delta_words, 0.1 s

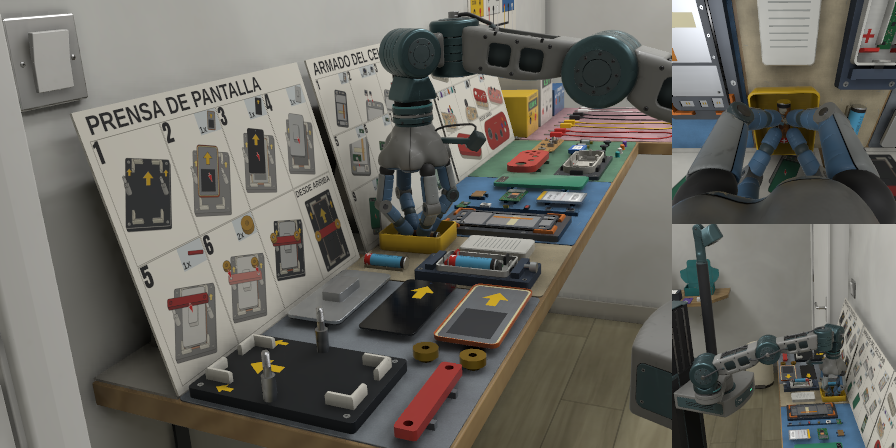R 99 348 1084, 0 100 0, -96 0 -29, 17, tips 0 -18 156, 18 0 156, 0 18 156, -18 0 157. Camera 379, -2 30 96, 100 8 0

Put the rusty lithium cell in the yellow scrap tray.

R down 1 open 15t500491502i509500501m500508501r491500501
